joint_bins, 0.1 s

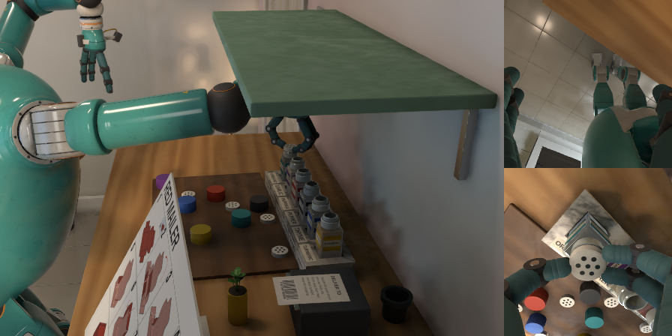R joints 105 68 -68 73 -84 99 -79, 587 -315 114, -1 0 -100, 32 -95 -1, 25, tips 0 -23 130, 12 20 130, -12 19 131. L joints 132 85 -72 130 -53 97 -13, 321 196 219, 0 0 -100, 0 -100 0, 126, tips 0 75 145, 12 -74 147, -12 -74 147. Torso joints 425. Base. Camera -258 -1277 617, 55 73 -40, 80 -60 0

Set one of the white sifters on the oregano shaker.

128 128 128 128 128 128 128 57 128 127 128 128 129 128 128 129 128 128 128 128 128 128 128 128 255 128 128 128 128 128 128 128 128 128 128 128 128 128
